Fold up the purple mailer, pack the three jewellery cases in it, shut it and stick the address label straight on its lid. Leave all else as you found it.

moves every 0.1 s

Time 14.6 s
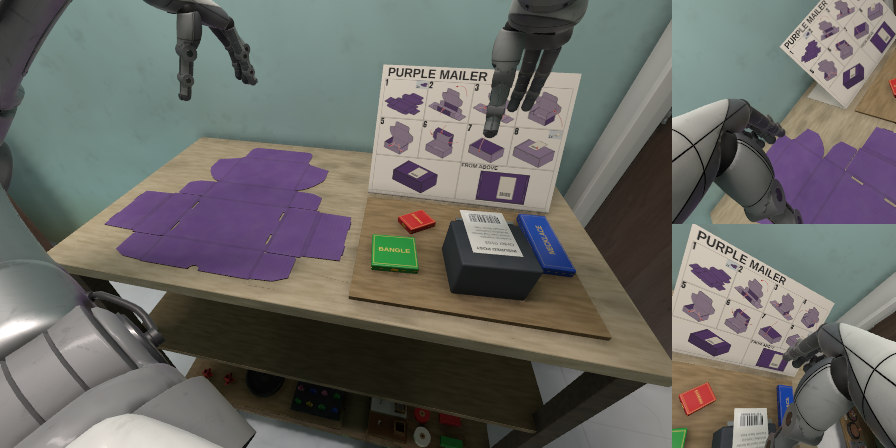C540 R556537353500600500558500581104t509490633i525612635m507613635r489613631e602503271 L451535380500600500442500419104t509510633i525388635m507387635r489387631e381544326 E536540

R500499498 L500499498
R500498498 L500497498
R500494499e499496502 L500494499e500495500
R500489499e499491502 L500489499e500490500
R500485498e499487501 L500485498e500486500
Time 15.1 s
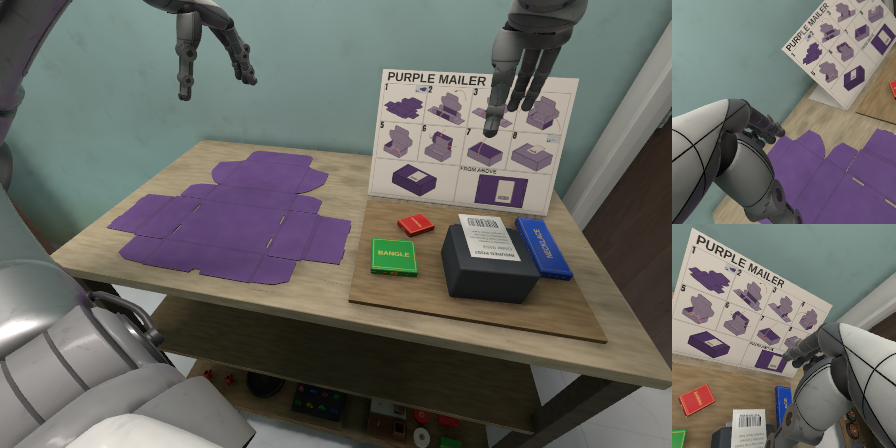C540 R556537353500600499558500581104t509490633i525612635m507613635r489613631e602504271 L451535380500600500442500419104t509510633i525388635m507387635r489387631e381545326 E536540

R500482498e499484501 L501481498e500482500
R501477498e498480501 L501477498e500478500
R501474498e497478501 L500473498e501475500
R500476498e498480501 L500476498e500477500
R500478498e498481502 L500478498e500478500
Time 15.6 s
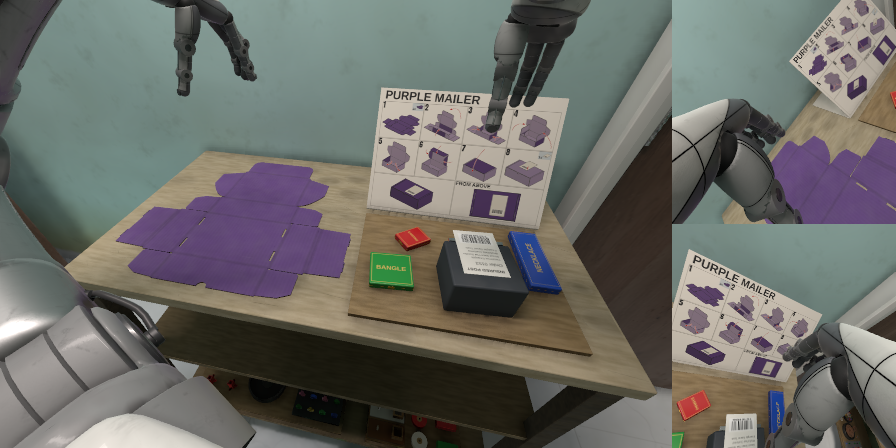C540 R556535353500600500558500581104t509490633i525612635m507613635r489613631e601502271 L451533380500600500442500419104t509510633i525388635m507387635r489387631e381542326 E536540

R500479499e499481502 L500478498e500479500
R500479499e499480502 L500478498e500479500
R500479498e499480502 L500478498e500479500
R500478498e499480501 L500478498e500478500
R501477498e499480501 L501477498e500478500
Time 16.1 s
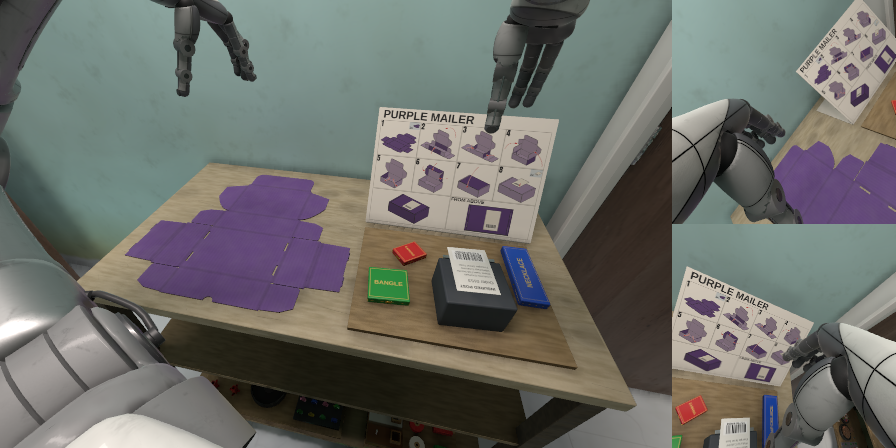C540 R556535353500600500558500581104t509490633i525612635m507613635r489613631e601504271 L451533380500600500442500419104t509510633i525388635m507387635r489387631e381544326 E536540

R501478498e499481502 L501478498e500479500
R500479498e499481502 L500479498e500479500
R500478498e498480502 L500478499e500479500
R500479498e498480501 L500478499e500479500
R500481498e499482502 L500480498e500481500
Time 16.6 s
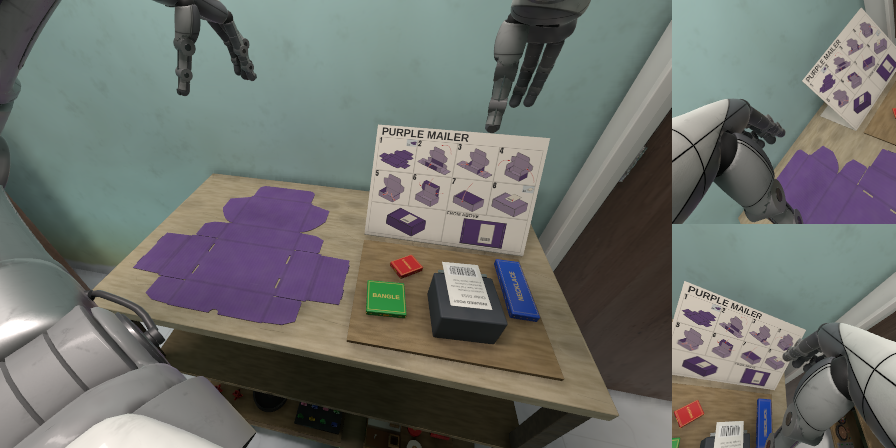C540 R556535353500600499558500581104t509490633i525612635m507613635r489613631e601503270 L451533380500600500442500419104t509510633i525388635m507387635r489387631e382543326 E536540

R500478498e499481502 L500478498e500479500
R500477498e498480502 L501477498e500478500
R500478498e498480501 L501479498e500479500
R501480498e499482502 L500480498e500481500
R501480498e499481502 L500479498e500480500
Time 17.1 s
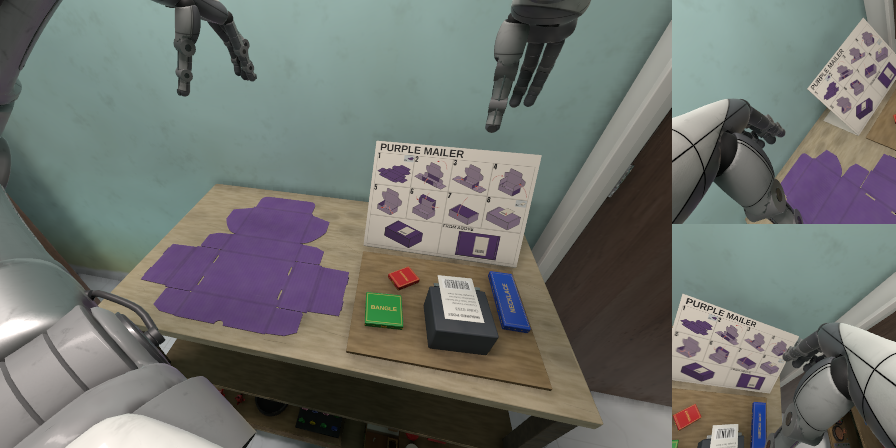C540 R556535353500600500558500581104t509490633i525612635m507613635r489613631e601504270 L451533380500600500442500419104t509510633i525388635m507387635r489387631e382544326 E536540

R500479498e498480502 L500478498e500479500
R500478498e498481502 L500479498e500479499
R500479498e499482502 L500480498e500480499
R500482498e499482502 L500481498e500481500
R500485498e500483502 L501483498e500484500
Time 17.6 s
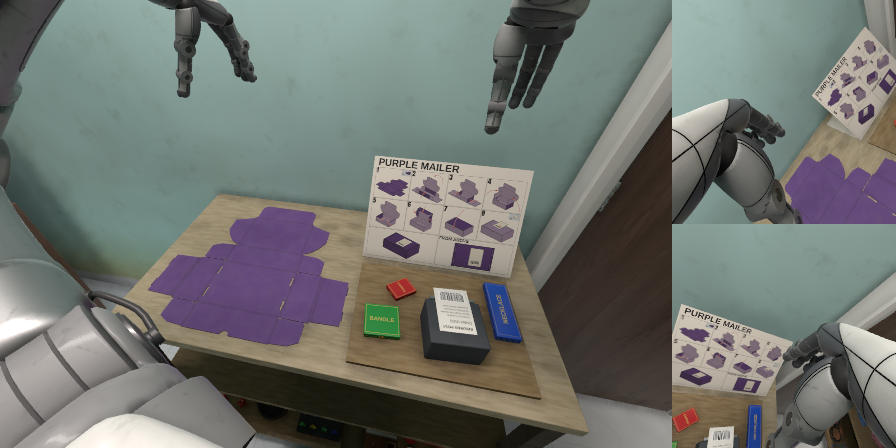C540 R556536352500600500558500581104t509490633i525612635m507613635r489613631e601504270 L451534380500600500442500419104t509510633i525388635m507387635r489387631e381544325 E536540

R501488498e500488502 L501488498e499488500
R501493499e499494502 L500493498
Re498499502
hold
hold
hold
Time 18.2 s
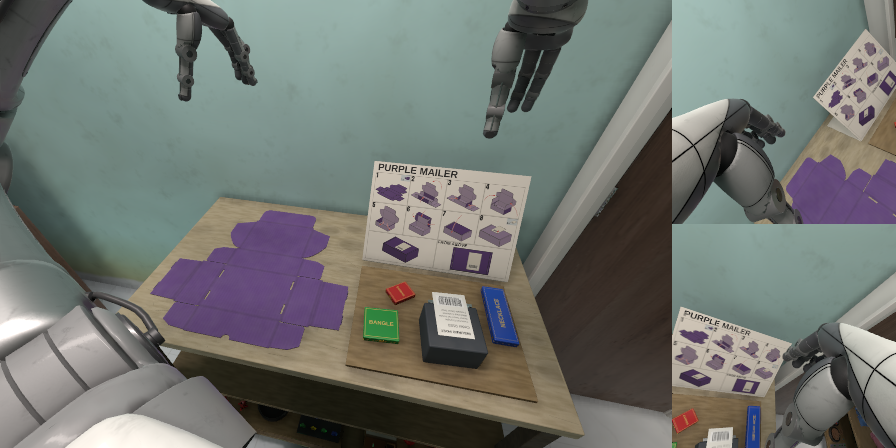C540 R556537353500600499558500581104t509490633i525612635m507613635r489613631e602503270 L451535380500600500442500419104t509510633i525388635m507387635r489387631e381544325 E536540

hold
B497504503
B492510508
B486518514
B480526520
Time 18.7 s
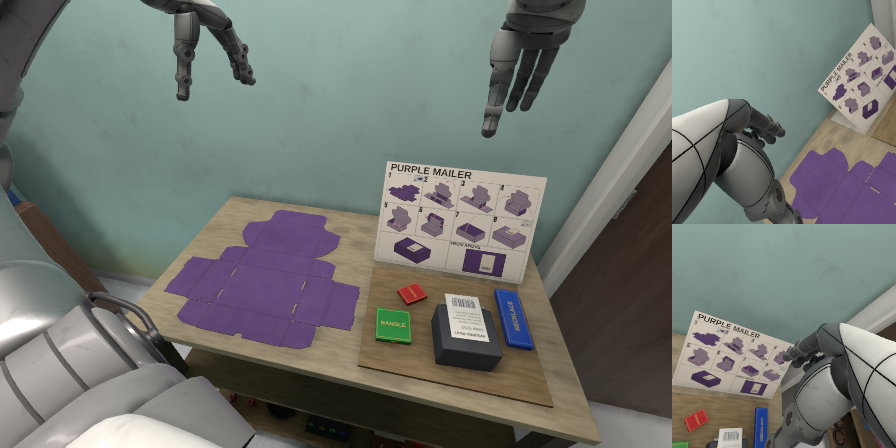C540 R555537353499600500558501581104t509490633i525612635m507613635r489613631e601503270 L450534380499600500442499419104t509510633i525388635m507387635r489387631e382544326 E536540

B474533526
R496498498 B469538530
B465543534
B462547538
B459549540
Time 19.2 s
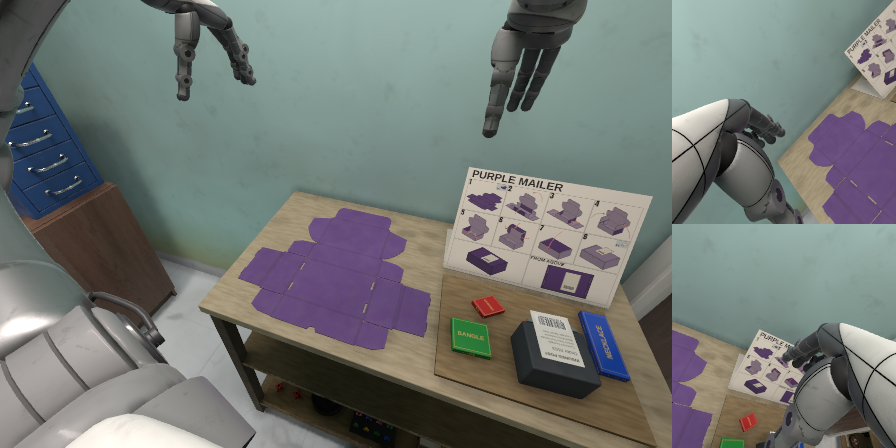C540 R556537352500600499558500581104t509490633i525612635m507613635r489613631e605503269 L451535379500600500442500419104t509510633i525388635m507387635r489387631e386544327 E536540

B458551541
B458552542
B458551542
B459549540
B462546537
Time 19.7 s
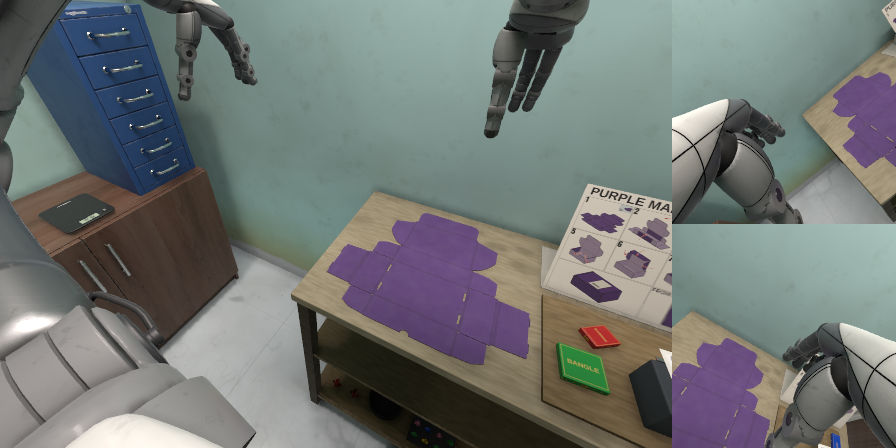C540 R556537352500600499558500581104t509490633i525612635m507613635r489613631e607503268 L451535379500600500442500419104t509510633i525388635m507387635r489387631e387544327 E536540

B466543534
B470537530
B476530524
B481524519
B487517514
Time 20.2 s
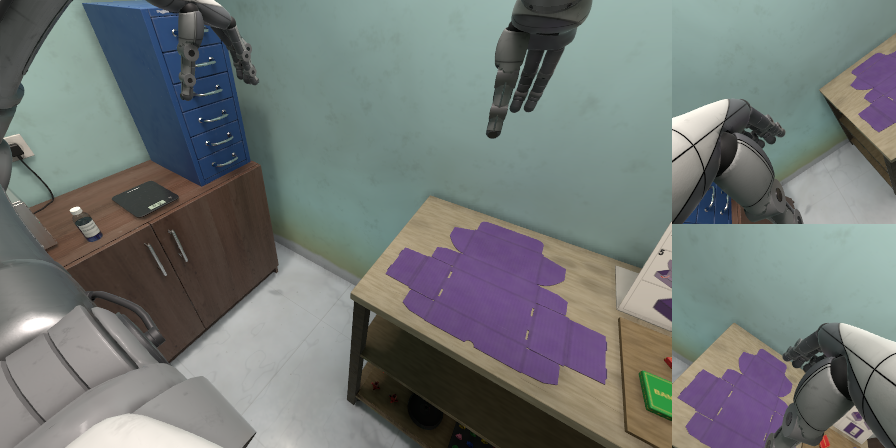C540 R557537352500600499558500581104t509490633i525612635m507613635r489613631e605503270 L452535380500600500442500419104t509510633i525388635m507387635r489387631e384543326 E536540

B493509507
hold
hold
hold
hold
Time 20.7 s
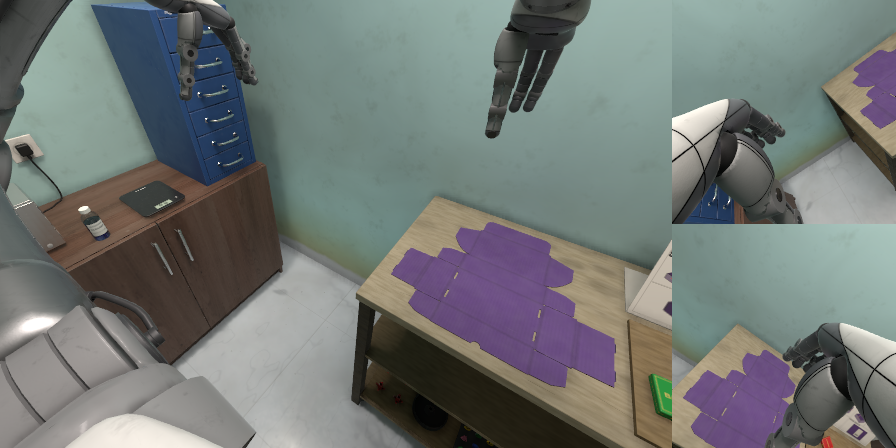C540 R556537353500600499558501581104t509490633i525612635m507613635r489613631e601503270 L451535380499600500442499419104t509510633i525388635m507387635r489387631e380543325 E536540

hold
hold
hold
hold
hold
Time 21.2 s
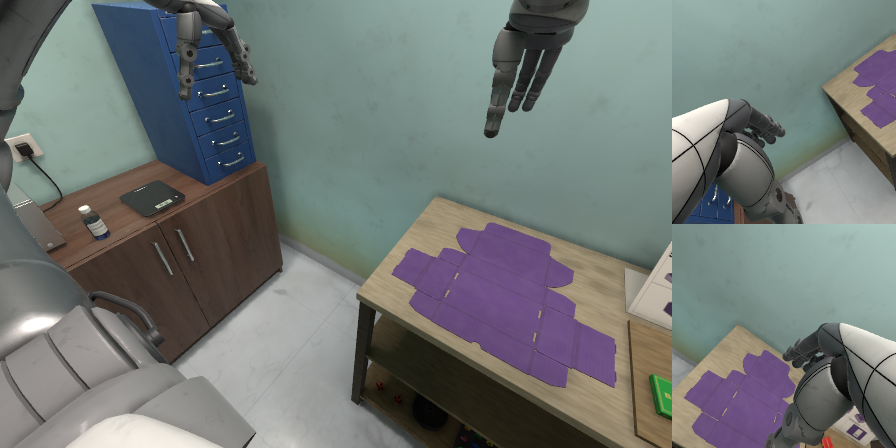C540 R556537352500600500558500581104t509490633i525612635m507613635r489613631e602503270 L451535380500600500442500419104t509510633i525388635m507387635r489387631e381544325 E536540

hold
E492503
E468510
E435520
E404529
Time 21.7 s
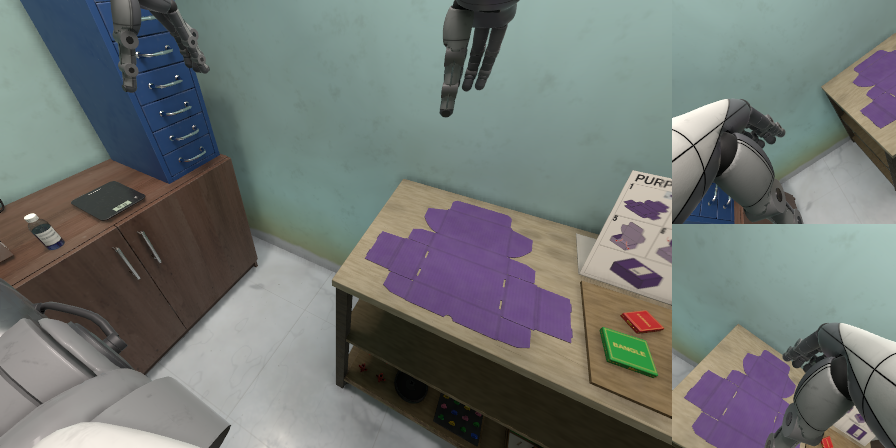C542 R541536358500600500548500588104t509490633i525612635m507613635r489613631e596502282 L434534373500600500452500412104t509510633i525388635m507387635r489387631e371543311 E529542

E386535
E384535
E401530
E433520
hold
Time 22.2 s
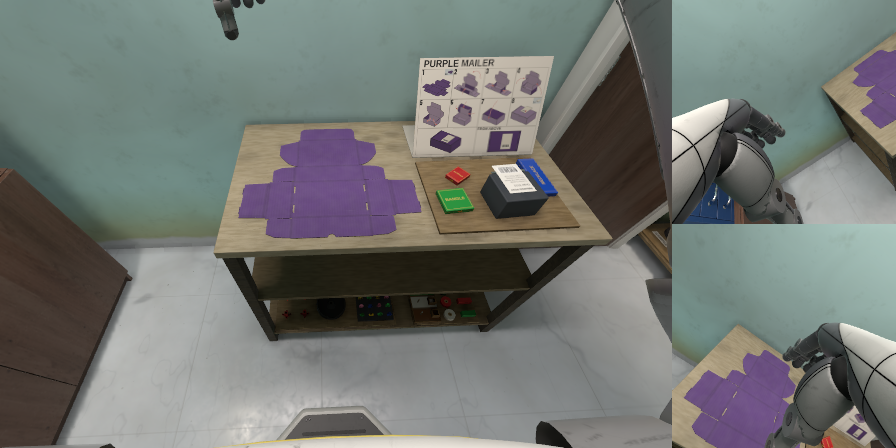C552 R463532361500600500493500600104t509490633i525612635m507613635r489613631e551499328 L365530315500600500507500400104t509510633i525388635m507387635r489387631e346539229 E496552

hold
hold
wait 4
Ri499500500m500497500
Ri497500500m499479497r499486501
Ri494500500m499449481r499458493
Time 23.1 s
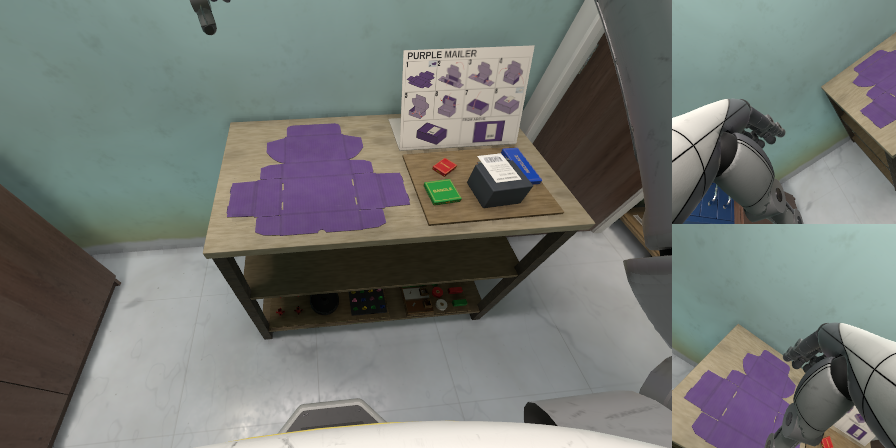C553 R460532360500600500490500599103t509490633i524612635m506607635r488610632e548499329 L363530311500600500510500401104t509510633i525388635m507387635r489387631e347539224 E495552

Ri493500499m500441454r500435464
Rm501458451r501448445
Rm501484465r502473453
hold
Rm500500496r501499493
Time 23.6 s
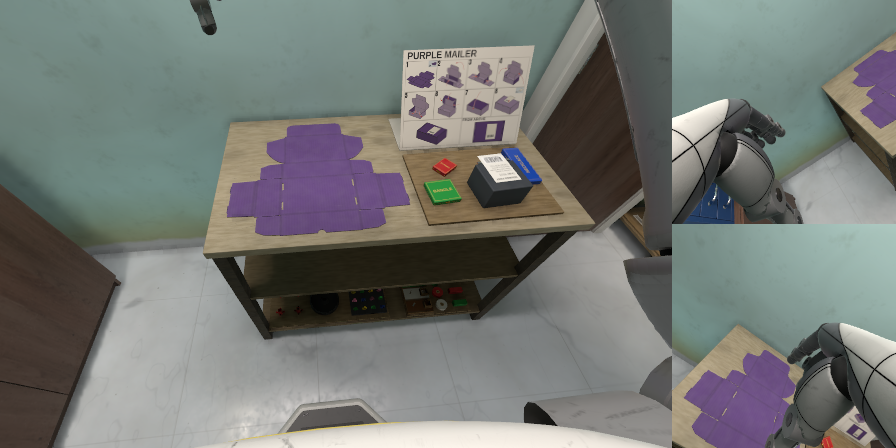C553 R460532360500600500490500599074t509490633i517612634m506547583r489543578e548499329 L363530311500600500510500401104t509510633i525388635m507387635r489387631e347539224 E495552

Rr500501494
hold
R501500498
R497502496498500503500
R490505493495500508500
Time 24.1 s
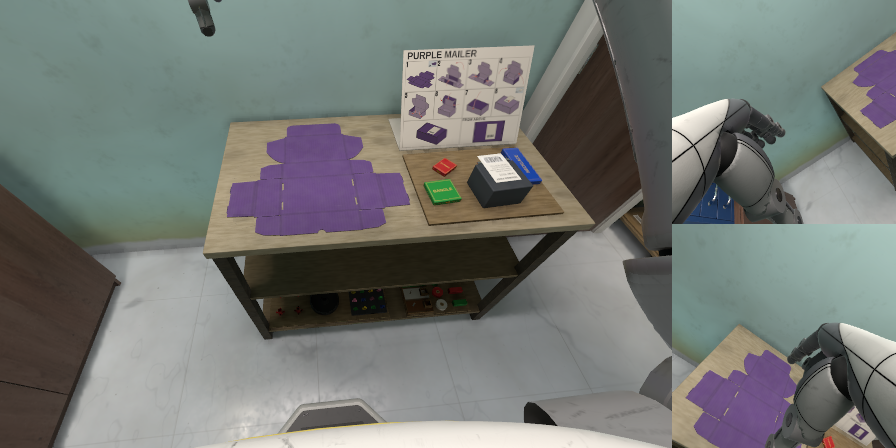C553 R459533360499600498490501599074t509490633i517612634m506547581r489544571e548499329 L363530311500600500510500401104t509510633i525388635m507387635r489387631e347539224 E495552

R483508490491500514500e500511506
R476509485487501519500e501514507
R469508480482503525500e501522510
R464504476476505530500e502528512
R462496473470508534500e505530512
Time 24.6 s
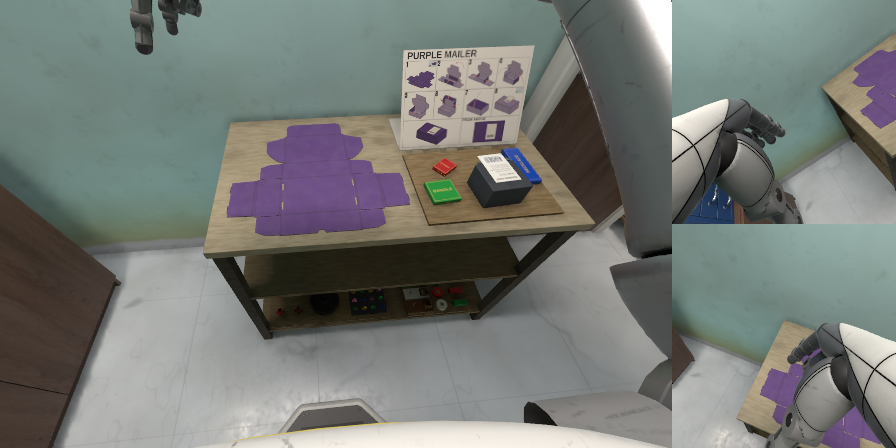C553 R442537350461588472489526596074t509490633i517612634m506547581r489544571e549509334 L363530311500600500510500401104t509510633i525388635m507387635r489387631e347539224 E495552

R462485473463511537500e505536513
R466473478456514539500e506541513
R473461488448517541500e508545512
R483451504440519541500e508551511
R496446523432520540500e507554509
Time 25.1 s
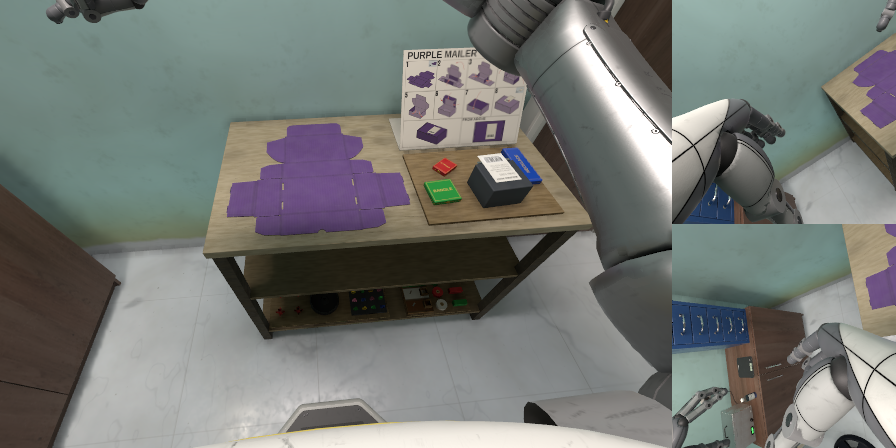C553 R422516341413498451472583549074t509490633i517612634m506547581r489544571e553529340 L363530311500600500510500401104t509510633i525388635m507387635r489387631e347539224 E495552

R507448539424519538500e507555506
R515459550417515535500e500556503
R519478559412510532500e496554500
R522500567410507530500
R524524570410505529500
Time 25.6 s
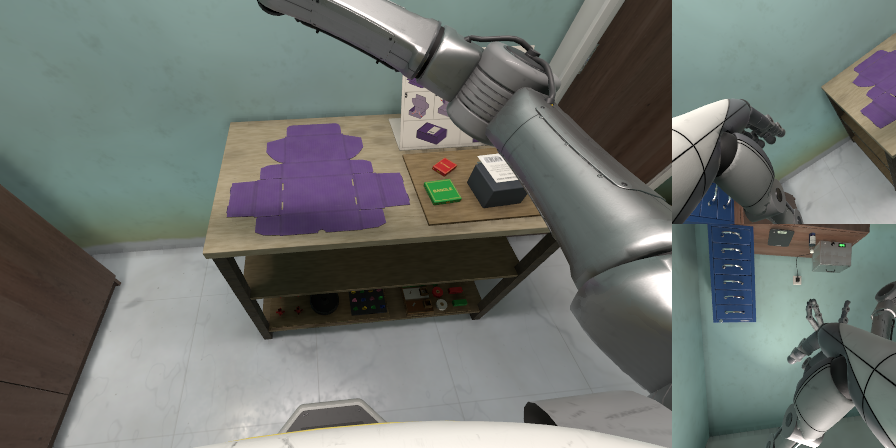C553 R429497374434441547427537443074t509490633i517612634m506547581r489544571e554554341 L363530311500600500510500401104t509510633i525388635m507387635r489387631e346539224 E495552

R524547568410504529500
R531568569413506528500
R555585576423515525500
R588596582437525520500
R611604575446530514500
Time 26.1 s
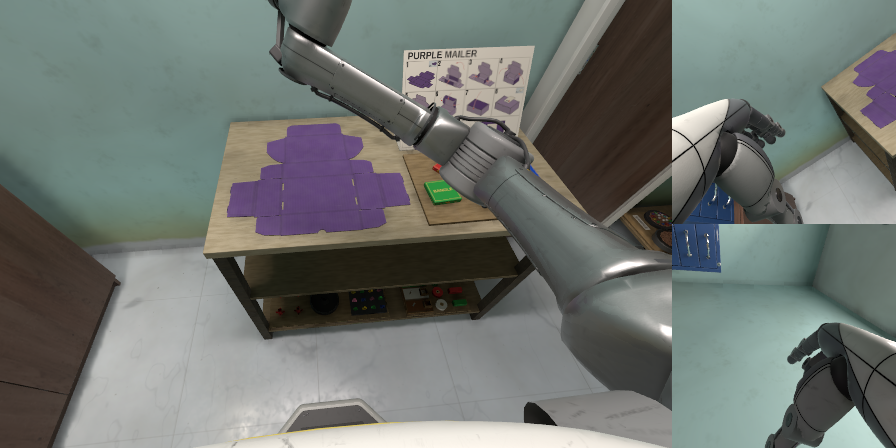C553 R456540418461533586430429495074t509490633i517612634m506547581r489544571e561580336 L363530311500600500510500401104t509510633i525388635m507387635r489387631e347539224 E495552

R615605556453530511500e534540481
R606599533459528508500e529536480
R593590514464525506500
R580578502469522505500
R567564495474519504500
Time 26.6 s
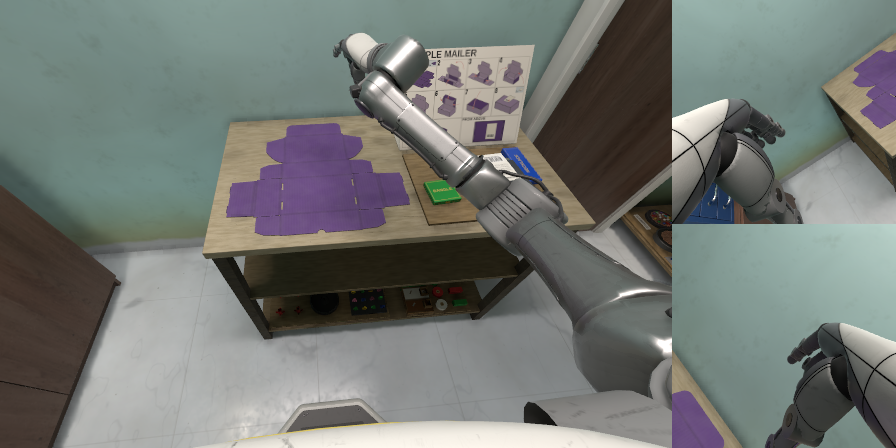C553 R510594434486584553458447573074t509490633i517612634m506547581r489544571e579598325 L363530311500600500510500401104t509510633i525388635m507387635r489387631e346539224 E495552

R553550491479515503500
R539536491485511501500
R524521493491507500500
R511509496
hold
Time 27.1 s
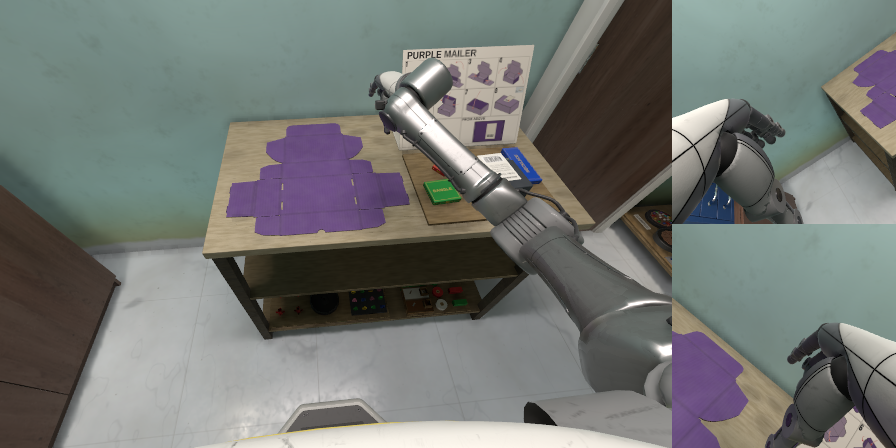C553 R528612430490594533474465590074t509490633i517612634m506547581r489544571e584602320 L363530311500600500510500401104t509510633i525388635m507387635r489387631e346539224 E495552

hold
hold
hold
hold
hold
R502498498
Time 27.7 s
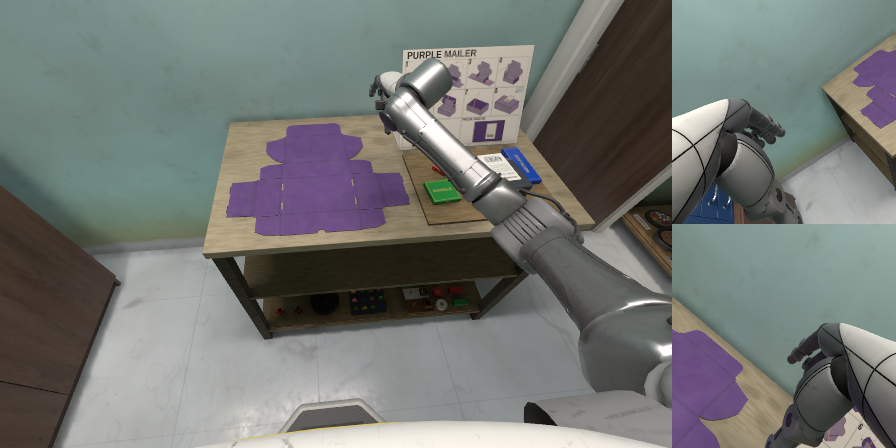C553 R528612430491594533474466590074t509490633i517612634m506547581r489544571e584602320 L363530311500600500510500401104t509510633i525388635m507387635r489387631e346539224 E495552

hold
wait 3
L501499499
L498501501501499499500
L492507506502497497500
L484515513504496495500e498520507
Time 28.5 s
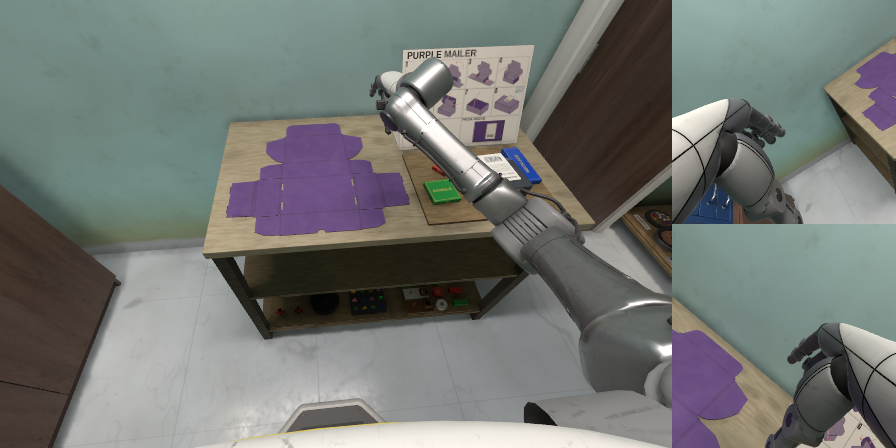C553 R528612430491594533474466590074t509490633i517612634m506547581r489544571e584602320 L361531313502600501512501401104t509510633i525388635m507387635r489387631e346541224 E495552

L476523521505494494500e498530512
Re498499501 L471533530506492492500e499538515
R501499499 L470543538507491491500e501544519
L475554546507491492500e505551527
L483566554505491493500e511559536
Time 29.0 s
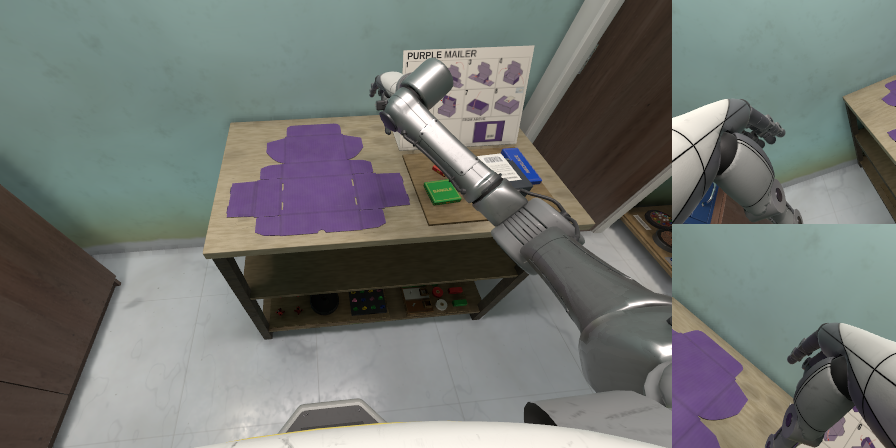C553 R528612430491594533474466590074t509490633i517612634m506547581r489544571e585602320 L346552332517598513527508404104t509510633i525388635m507387635r489387631e346563234 E495552

L496573564505492494500e518561545
L513578572504495496500e525559550
L534578578504498499500e533555556
L555572580504501503500e541549559
L574562579504505506500e548542560
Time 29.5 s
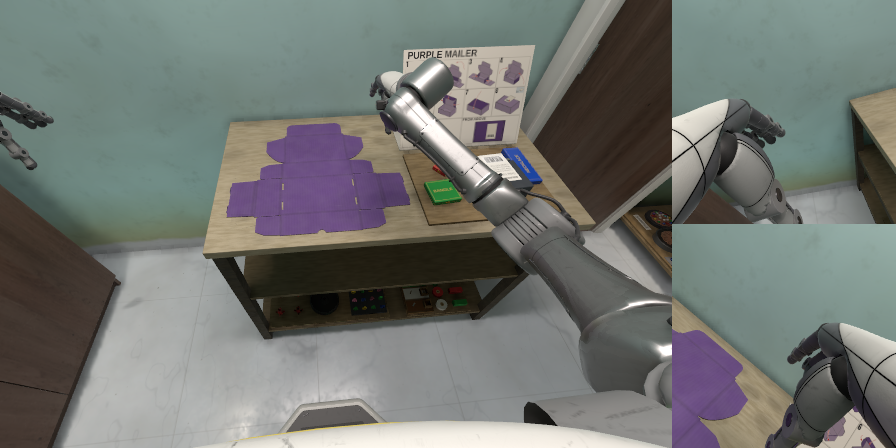C553 R528612430491594533474466590074t509490633i517612634m506547581r489544571e585602320 L357594372522596519533511406104t509510633i525388635m506387635r489387631e361592262 E495552

L590551574505508508500
L600538567507510510500
L605525558508512511500
L604514547508513511500
L597506535509512511500e548507536
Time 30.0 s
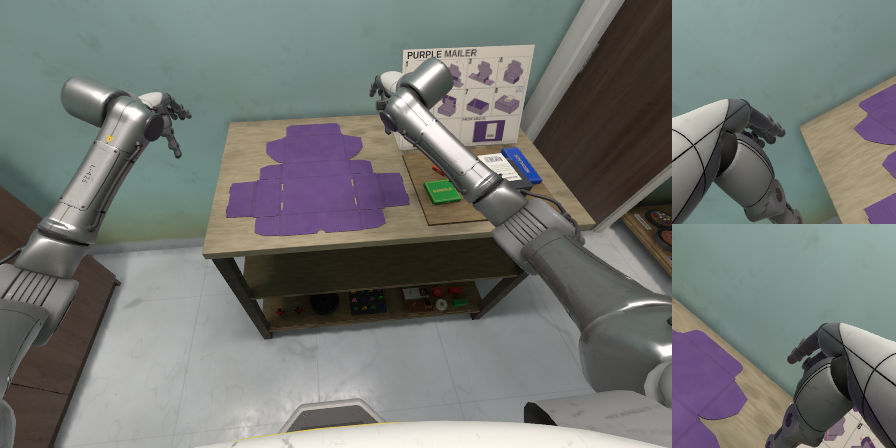C553 R528612429491594533474466590074t509490633i517612634m506547581r489544571e585602319 L407613408510596525511523403104t509510633i525388635m506387635r489387631e389604290 E495552

L583500524509511509500e540503527
L566497515507509507500e532501521
L545497509505506505500e523500514
L523498504503503502500
hold
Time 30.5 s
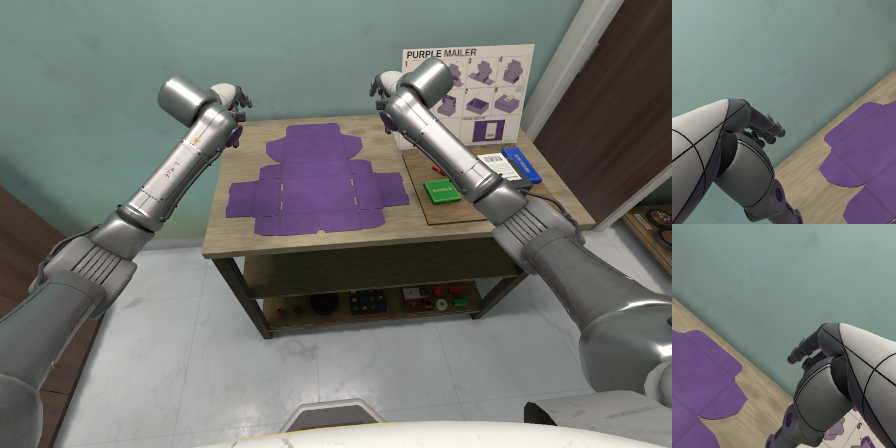C553 R528612429491594533474466590074t509490633i517612634m506547581r489544571e584602319 L438613417502594534494534406104t509510633i525388635m506387635r489387631e403605300 E495552

L500500498
hold
hold
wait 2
L500498498
hold
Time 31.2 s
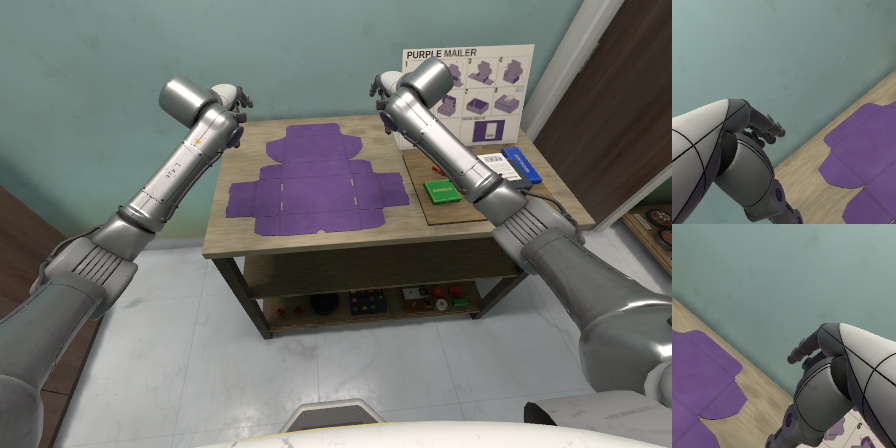C553 R528612430491594533474466590074t509490633i517612634m506547581r489544571e584602320 L438613417502594534494534406104t509510633i525388635m506387635r489387631e403605300 E495552

L500498498
hold
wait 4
R502516505t500503501i499495502 L497516504t500499500i500501500m500501500r500501500
R504533511t501506501i499490502 L493533510501501500500t501496501i500504501m500505500r500505500
R505540514499500501500t502509500i500487501 L492539513t501493501i500507501m500508500r500508500
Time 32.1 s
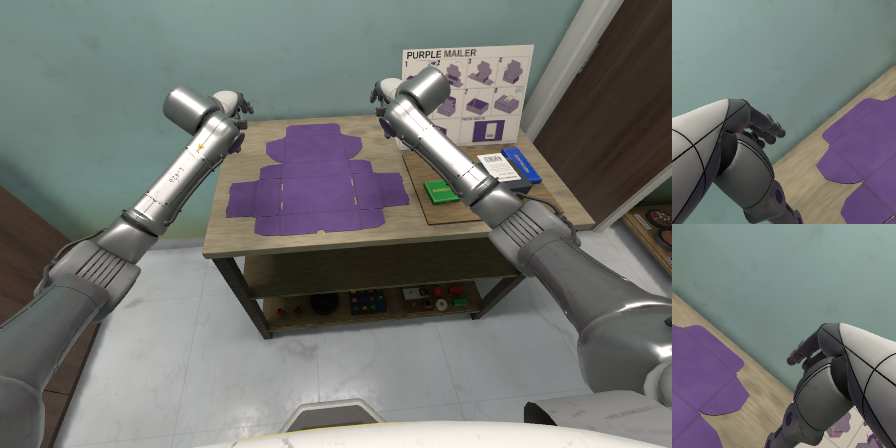C553 R529619432491594533474466590069t509492634i516608635m506547581r489544571e583604319 L436620419502594534494534406103t509509633i525389635m506389635r489388631e404607299 E495552

R505537512t502511500i500488500 L493536512t502490500i500510500m500510500r500510500
R503522506t501510500i500491500 L496522506t502489500i500511500m500511500r500510500
R501506500t502510500i500491500 L499506500t502490500i500509499m500511500r500511500
Rt502510500i500490500 Lt501491500i500509500m500511500r500511500
Rt502510500i500497500 Lt502490500i500510500m500511500r500511500
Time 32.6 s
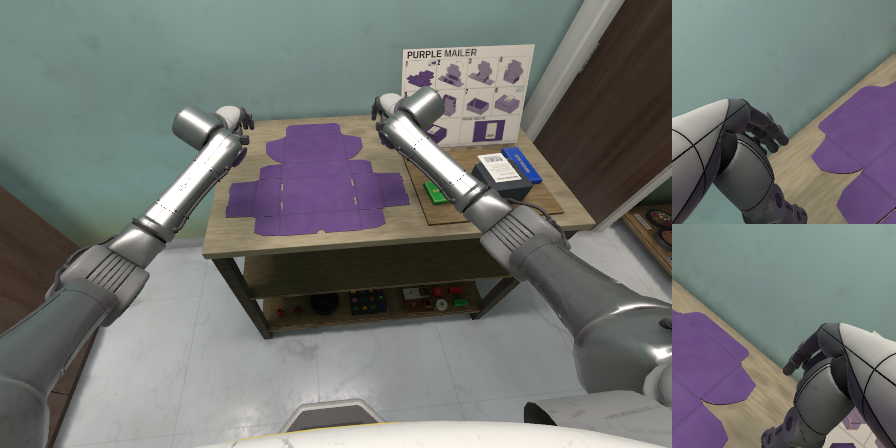C553 R530629436490594532474466590044t512509634i516590636m506547581r489544571e580606318 L434630423502594534493535406072t511493634i525405635m506405635r489405631e406609298 E495552

Rt501504500i500497500 Lt502489500i500511500m500511500r500511500
Rt501504500i500497500 Lt502490500i500511500m500511500r500511500
R499500500t500502500m500500499 Lt502490500i500511500m500511500r500511500
Rt500513499i501486498m500500497r500500498 L500499499t501491500i500511500m500511500r500511500
Rt500499500i500499500m500500499r500499500 Lt501491500i500505500m500505500r500505500
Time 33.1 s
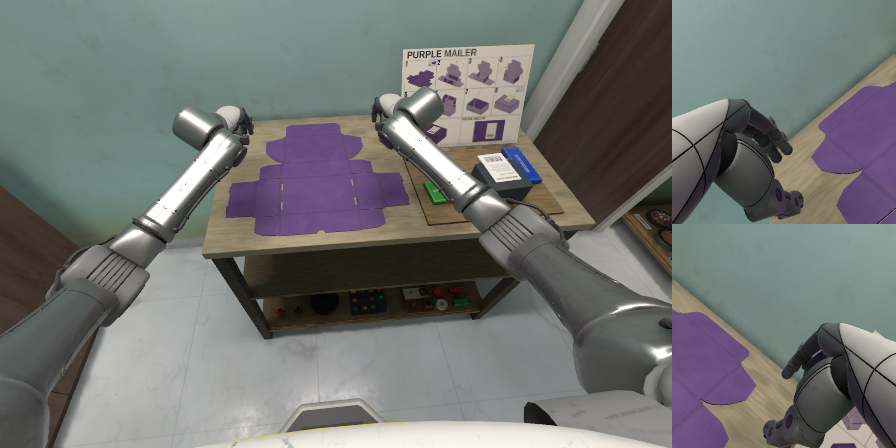C553 R530630436490594532474466590032t513517634i516583635m506547580r489544571e580605318 L434630423502594534493535406040t514478634i525422636m506423635r489422631e407609298 E495552

Rt500501500i500498500 L500499499t501493500i500505500m500505500r500505500
R500499499t499495501i499507501m500500502 Lt500497500i500504500
Rr500500501 Lt500501500i500501500m500501500
Rt500499500 Lt500494499i500504499m500502499
R500506499 L500507499t500498500i500501500m500501500
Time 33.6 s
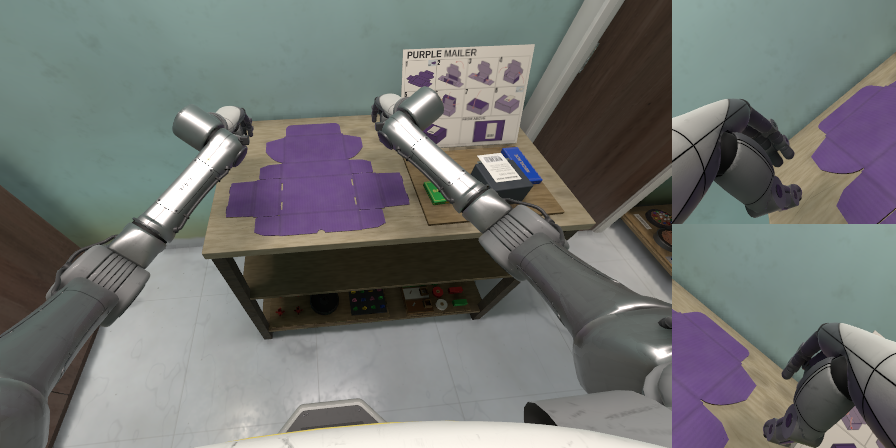C553 R530630436490594532474466590034t513516634i516585636m506547580r489543571e580605319 L434631423502594534493535406029t515472634i525427635m506427635r489427631e407609298 E495552

R500520499 L500521499t500495499i500504499m500502499
R499531499 L500531500t500502500i500499500m500500501
R499534499 L500533500
R500532499 L500532500t500502501
R500529498 L500529499
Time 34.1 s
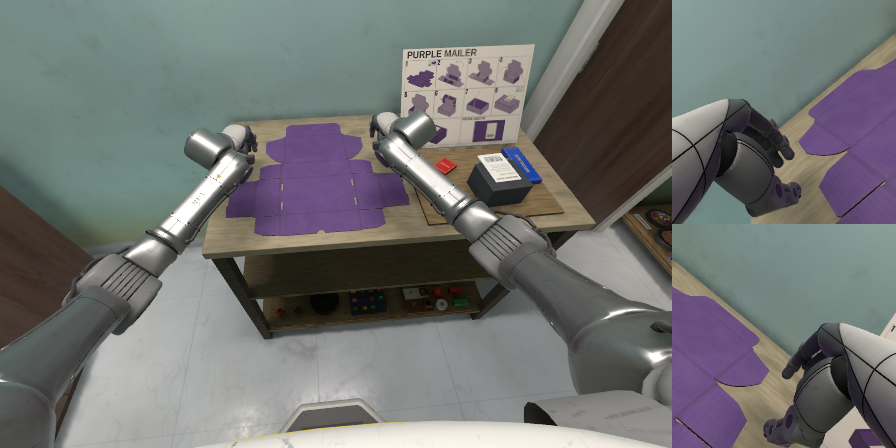C553 R529643436490594532474467591034t513516634i516586636m506547580r489543572e576610316 L434645423503594534493534406026t515471634i525428635m506428636r489427631e411613297 E495552

R499525498 L501525498
R499521498 L501520498
R498517497 L501516498
R499515497 L502515498
R497510495 L503511496
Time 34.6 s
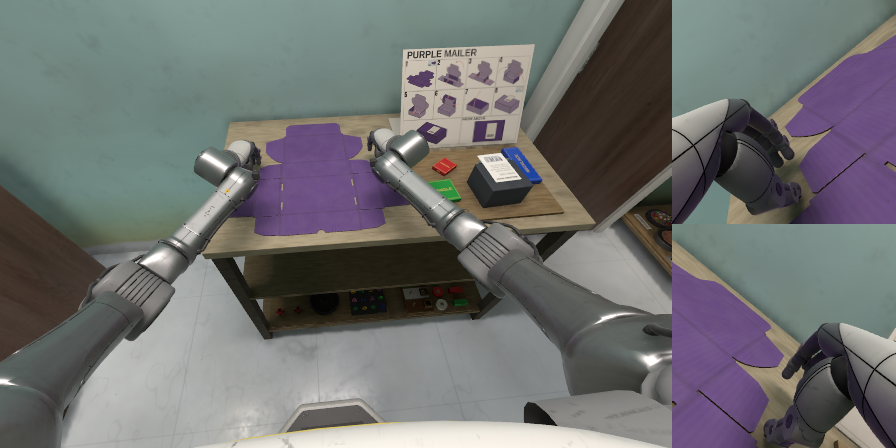C553 R529657436490594532474466590034t513516634i516586636m506547580r489543572e571613314 L435658423503594534493534406027t515471634i525428635m506428636r489427631e416616296 E495552

R494504491 L507504492
R493502486 L507502486
R495502483 L503502482
R497501479t499495501 L499501476500499500500t499505501e490511483
R498501474500499500500t499494501e513512484 L498501471t499507501
